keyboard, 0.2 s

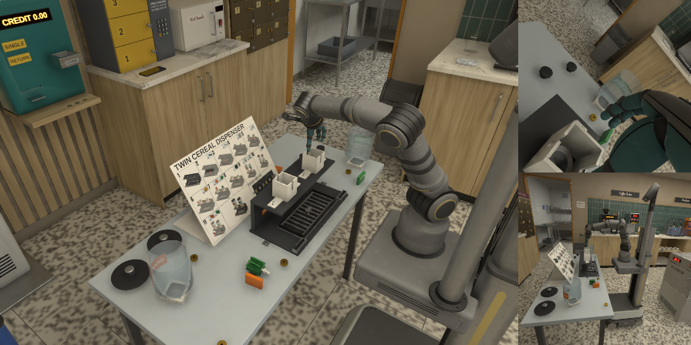R 186 648 1098, 0 100 0, 58 1 81, 72, tips 12 -3 104, 20 81 105, 5 81 105. Base. Camera 887, -1 57 82, 100 1 0

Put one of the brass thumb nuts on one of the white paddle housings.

> r34 x13 thumb 0 9 0 index 0 -9 0 middle 0 -8 0
